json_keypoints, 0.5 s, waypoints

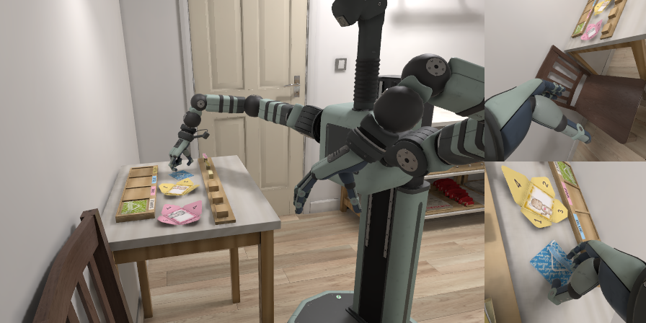R 455 -541 24, -14 -3 -99, 96 23 -15, 30, tips 13 10 91, 13 69 92, 5 36 62, -8 34 55. L 436 303 203, -1 0 -100, -77 64 1, 81, tips 13 10 103, 18 -89 104, 3 -89 105, -11 -90 102. Base. Camera 821 741 476, -42 -85 -31, -89 45 -3
{"right": {"points": [472.1, -537.0, 143.0, 430.8, -546.7, 28.0, 478.8, -535.0, 20.6], "thumb": [13.0, 10.2, 91.3], "index": [13.0, 69.0, 92.4], "middle": [5.3, 36.4, 62.2], "ring": [-8.3, 33.7, 55.2]}, "left": {"points": [437.1, 303.2, 322.7, 397.4, 335.3, 203.0, 474.8, 271.1, 202.4], "thumb": [12.6, 10.3, 103.3], "index": [17.7, -89.0, 104.3], "middle": [3.4, -89.5, 105.3], "ring": [-10.6, -90.1, 102.1]}, "base": [0.0, 0.0, 0.000]}

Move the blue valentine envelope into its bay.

{"right": {"points": [466.7, -538.5, 149.9, 431.3, -544.1, 30.5, 497.2, -528.4, 29.5], "thumb": [13.0, -2.3, 104.3], "index": [12.9, 80.8, 104.7], "middle": [5.3, 36.5, 61.8], "ring": [-8.3, 33.8, 54.5]}, "left": {"points": [437.2, 303.2, 322.5, 397.6, 335.4, 202.8, 475.1, 271.1, 202.2]}, "base": [0.0, -0.1, 0.000]}
